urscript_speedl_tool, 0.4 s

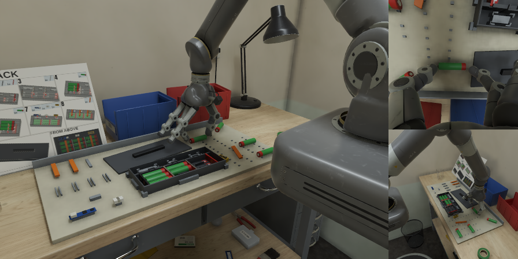R 15 391 901, -3 100 -2, -82 -4 -57, 69, tips 0 -47 176, 30 124 157, 0 45 178, -30 125 157. Base. Camera 436, 0 39 92, 100 -1 0

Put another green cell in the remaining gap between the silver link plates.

speedl(in_tool([0.000, 0.000, 0.010, 0.00, 0.00, 0.00]), a=5)
rq_move(156)
set_thumb([0.000, 0.010, 0.000])
set_index([0.000, 0.000, 0.000])
set_middle([0.000, -0.017, 0.000])
set_ring([0.000, 0.000, 0.000])
set_base([0.000, 0.000, 0.000])
